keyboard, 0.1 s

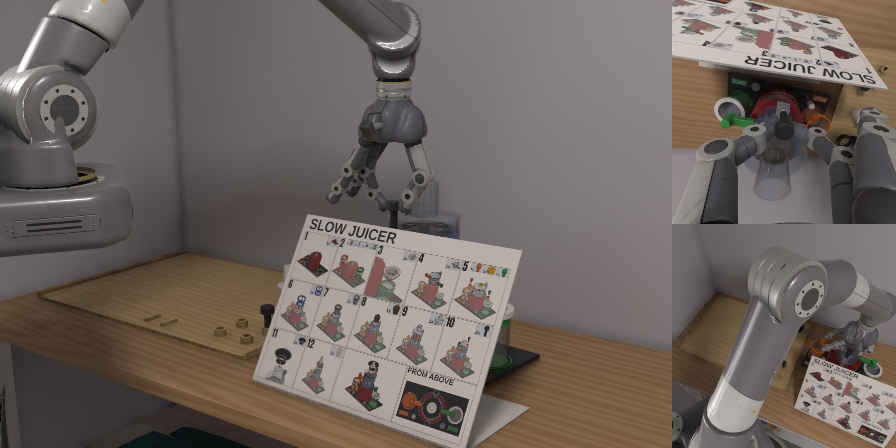R 95 300 1481, 0 100 5, -82 -3 57, 21, tips 0 -23 175, 30 106 172, 0 21 178, -30 106 171. Base. Camera 595, 0 22 97, 100 2 0

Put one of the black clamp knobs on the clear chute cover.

> f2 x15
